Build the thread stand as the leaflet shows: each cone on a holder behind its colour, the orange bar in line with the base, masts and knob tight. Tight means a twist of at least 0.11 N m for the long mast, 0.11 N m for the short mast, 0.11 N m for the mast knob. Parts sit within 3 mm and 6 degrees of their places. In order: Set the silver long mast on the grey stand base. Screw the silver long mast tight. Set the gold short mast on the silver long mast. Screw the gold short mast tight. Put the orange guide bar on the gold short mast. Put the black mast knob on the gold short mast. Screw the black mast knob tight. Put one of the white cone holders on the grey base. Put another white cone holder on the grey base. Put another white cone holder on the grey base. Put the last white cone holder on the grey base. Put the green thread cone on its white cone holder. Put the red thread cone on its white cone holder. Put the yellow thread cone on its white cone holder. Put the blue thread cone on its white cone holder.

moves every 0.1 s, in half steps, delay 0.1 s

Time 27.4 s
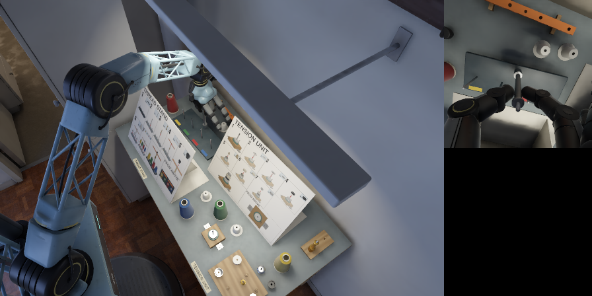C555 R471757474500600500581500441013t500481674i530620661m500517677r470620661e417635386

R498500499500408500500m500503501
R501500496500408500500m500500499
R501500498499408502500m500499499
R500500500499406502500
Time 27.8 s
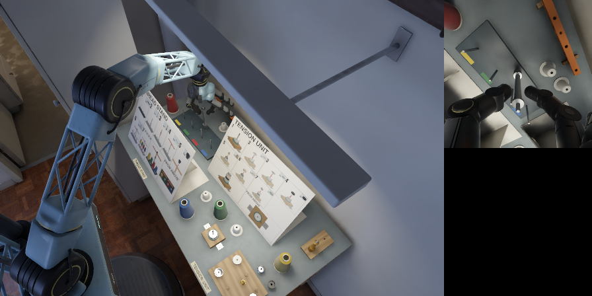C555 R471756474500600500599500515019t500478676i530624657m500520678r470624657e425635382

R500500500500406500500
R500500500500408500500
R501500498500408500500
R501500498500408500500
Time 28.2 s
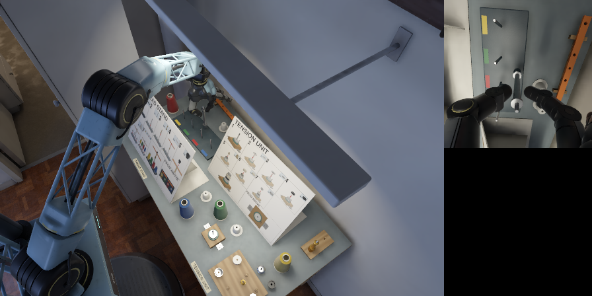C555 R471756474500600500573500568019t500478676i530624657m500520678r470624657e430636380

R498500499500408500500
R498498499500408500500
R500500500499408502500
R500500500499408502500
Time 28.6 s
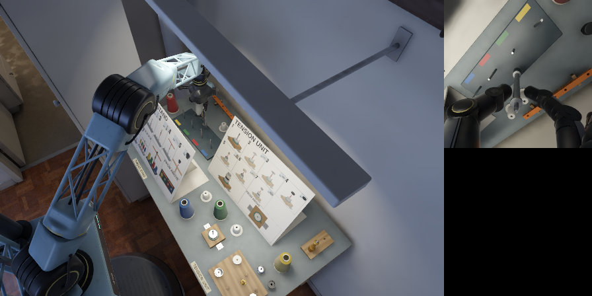C555 R471756474500600500513500599019t500478676i530624657m500520678r470624657e436637376

R500500500500408500500
R500500500500406500500e539514481
R500500500500406500500
R501500498500408500500
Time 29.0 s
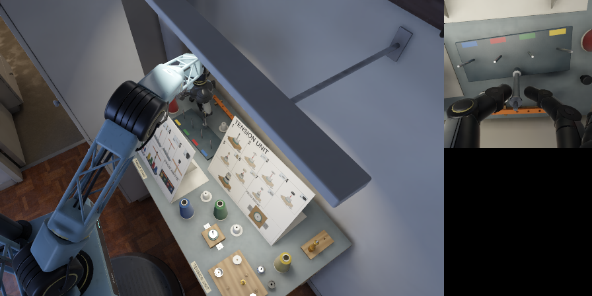C555 R471756474500600500447500585019t500478676i530624657m500520678r470624657e443639373

R498502499500408500500
R500500500500408500500
R500500500499408502500
R500500500499408502500
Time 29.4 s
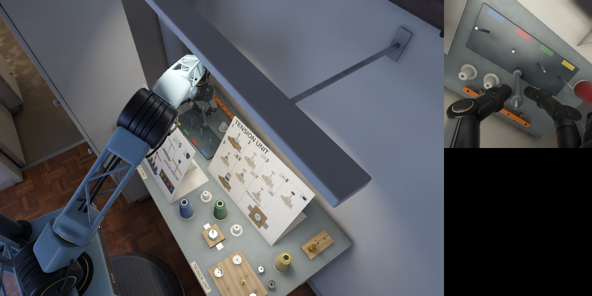C555 R471756474500600500405500532019t500478676i530624657m500520678r470624657e450642370

R500500500500408500500
R500500500500406500500
R500500497500424500500
R500500500500456500500
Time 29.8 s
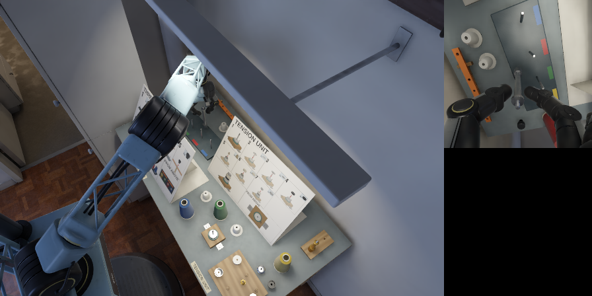C555 R471757474500600500406500465019t500478676i530624657m500520678r470624657e456647367

R498500499500484500500t500503500m500497500
Rt500505500m500496500
R501500498500504500500m500496500
R500498500500506500500t500505500m500496500
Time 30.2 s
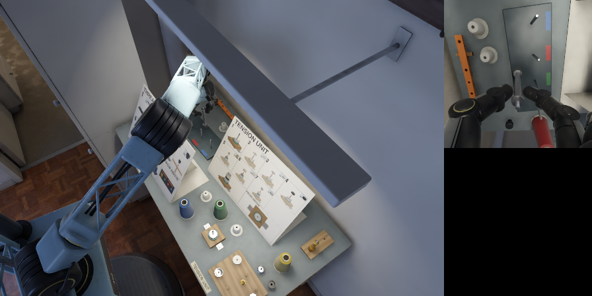C555 R471757474500600500411500454014t500481676i530624657m500518678r470624657e457648366

R500500500500526500500t500502499i500499501m500496499r500499501
R500500500500560500500t500507497i500495505m500489496r500495505e488490503
R500498500500584500500t500510496i500493506m500485494r500493506
R500498500500592500500i500493506m500487494r500493506
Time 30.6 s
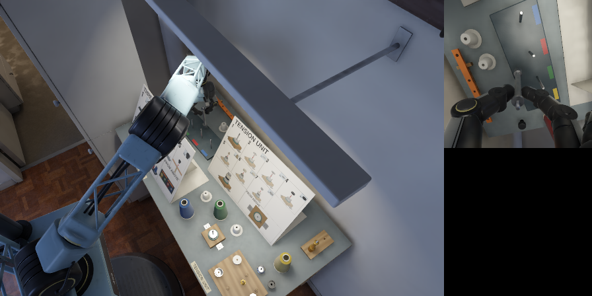C555 R471757474500600500402500482007t500483675i530622659m500514677r470622659e456647367

R498498499500592500500i500492506m500487494r500492506
R498498499500592500500i500492506m500488495r500492506
R498498499500594500500i500492506r500492506
R498498499500594500500i500492505r500492505
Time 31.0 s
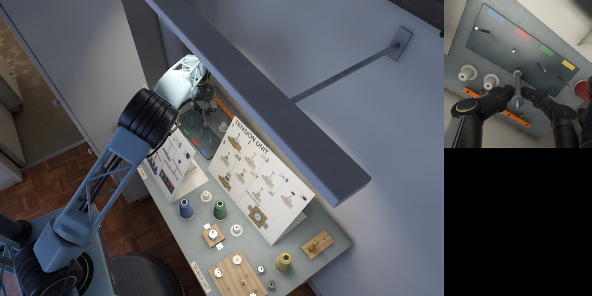C555 R471757474500600500417500556006t500483675i530612667m500513677r470612667e448642371

R498498499500592500500i500492505r500492505
R497496500500592500500
R497498500500592500500i500494504r500494503
R497498500501592498500
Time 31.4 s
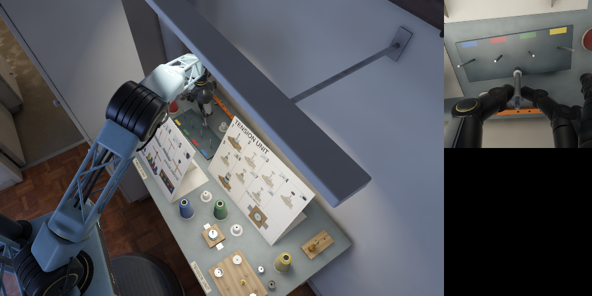C555 R472757474500600500471500596006t500483676i530604672m500513677r470604672e442639374

R496496502501592498500m500489496r500495502
R496496502500594500500i500500499r500495502
R496498502500594500500m500490496r500495502e473494513
R495498504500592500500t500509497i500501499r500496502
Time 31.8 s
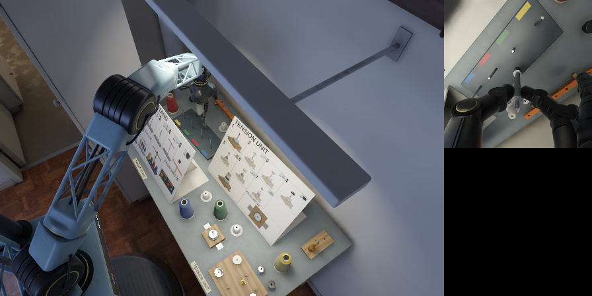C555 R472757474500600500539500592006t500483676i530601674m500513677r470597675e435637377

R495496504500592500500t500508497i500496502m500491497
R496496505502594501500i500494503m500492497
R496498505503596500500i500495502
R496498505501596498500t500507497i500497501m500493497
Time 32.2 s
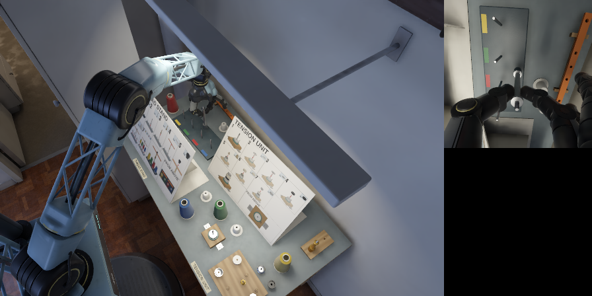C555 R472757473500600500584501554007t500483676i530597675m500513677r470595676e431636379

R496498505500596500500i500498501
R498498506500596500500m500493497
R500498503500596500500
R499498502501596498500t500507497m500491496
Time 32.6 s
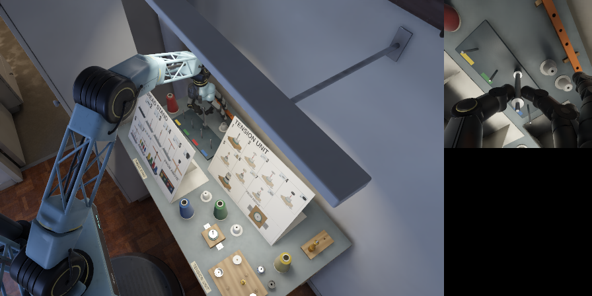C555 R471757474500600500599500486007t500483675i530595676m500514678r470595676e423635383

R500498500501598498500m500490496
R500498500500598500500t500507497m500488495
R500498500500596500500t500508497
R497498500500596500500
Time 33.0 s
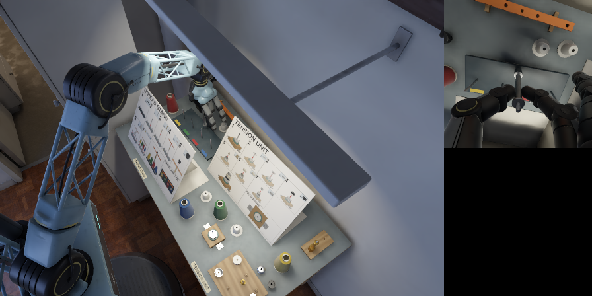C555 R471757474500600500565500424007t500484675i530595677m500514678r470595676e416635387

R497498500500596500500m500487495
R497498500500594500500
R497496500500592500500
R497496500500568500500
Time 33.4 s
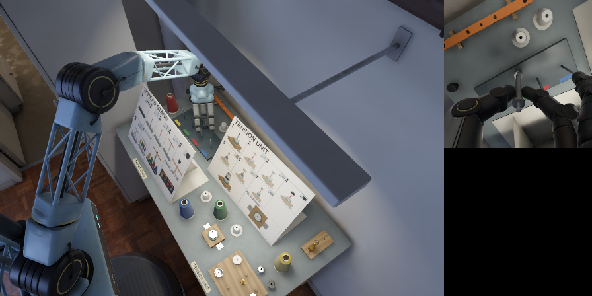C555 R472757474499600500492500400007t500485675i530595677m500515678r470595676e408637391

R496498502500536500500
R496498502500512500500t500506498m500488495
hold
hold
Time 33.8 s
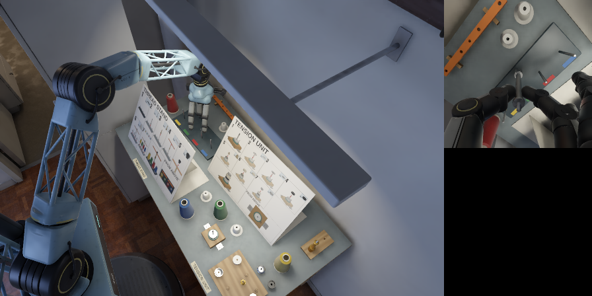C555 R472757474500600500475500403007t500485675i530595677m500515678r470595676e406638392

R500500500500500500500
hold
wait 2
R500500500500500500500
hold
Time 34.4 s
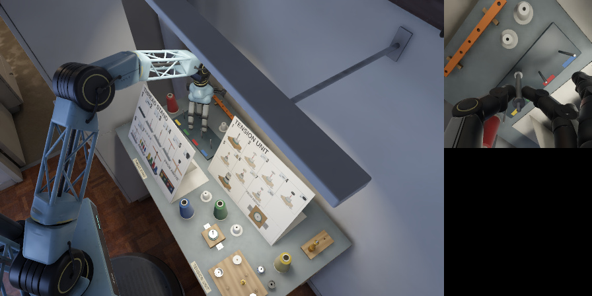C555 R472757474500600500474500403007t500485675i530595677m500515678r470595676e406638393

hold
hold
R500500500500500500500
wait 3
R497498500t500504499m500489496
R496498502t500502499m500495498
R496498502500496500500t500500499m500501500
R496498502500488500500t500499500
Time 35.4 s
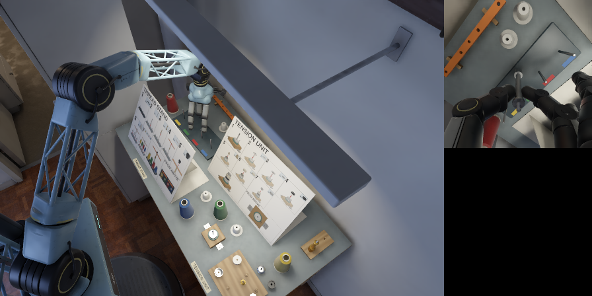C555 R472757474500600500474500403007t500484675i530595677m500515678r470595676e406638393

R499498502500468500500
R500498500500448500500t500499500m500500499
R501500498500428500500t500498500m500501499
R501500498500414500500t500496500m500503499
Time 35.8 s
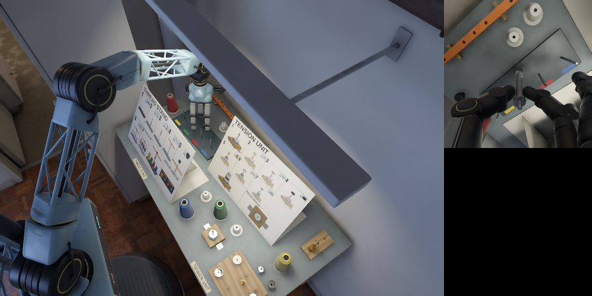C555 R471757474500600500496500400011t500484675i530595677m500518678r470595676e408637392

R500500500500408500500
R502498501500408500500i500502499m500502500r500502499
R501498498500406500500t500498500i500516491r500515492
R501500498502406501500t500498500i500519489r500520489
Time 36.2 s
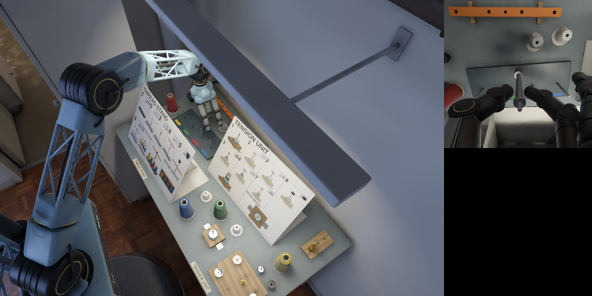C555 R471757474500600500565499424017t500480675i530596676m500520678r470596676e415635387

R500500500500408503500i500519488r500519488
R500500500499408502500i500515489r500515489
R500500500500408500500i500512491r500511491
R498500499500408500500
